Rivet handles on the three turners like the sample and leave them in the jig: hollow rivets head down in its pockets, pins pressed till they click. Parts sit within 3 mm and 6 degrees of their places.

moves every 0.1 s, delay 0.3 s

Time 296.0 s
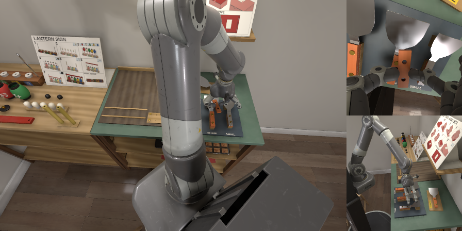C555 R563667378505600501599495512016t500479658i530611668m500518660r470611667e502534330 E460556

R508520497500509499500e504512518
R502516499500504500500e502508512
R500509499
hold
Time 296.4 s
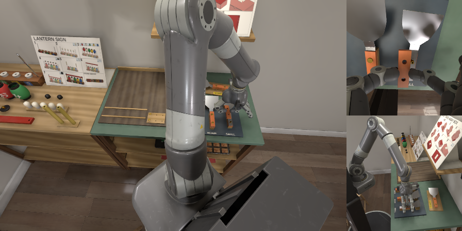C555 R574675374505600499600495493016t500479658i530611668m500518660r470611667e506539338 E460556

R499499500501500499500
hold
hold
R506502494
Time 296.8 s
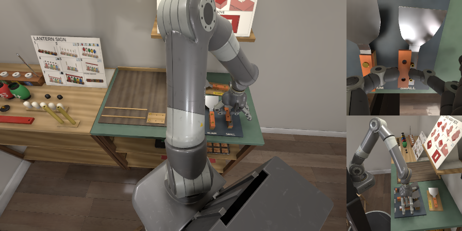C555 R574676374505600500600495493016t500479658i530611668m500518660r470611667e507540340 E460556

R511504488499501500500
R512505488
R509505491
R505505495
